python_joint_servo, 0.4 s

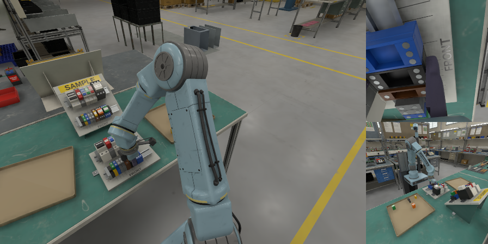R joints 28 35 38 123 -50 40 -61, 477 8 42, 1 -1 -100, -100 0 -1, 69. Torso joints 518. Base. Camera 5 131 654, 58 -48 -66, -63 -77 0
arm.servo_j([0.493, 0.610, 0.668, 2.150, -0.876, 0.696, -1.069])
arm.gripper.move(0.069)
torso.move(0.518)
base.move(0.000, 0.000, 0.000)

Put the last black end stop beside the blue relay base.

arm.servo_j([0.540, 0.571, 0.711, 2.143, -0.837, 0.748, -1.139])
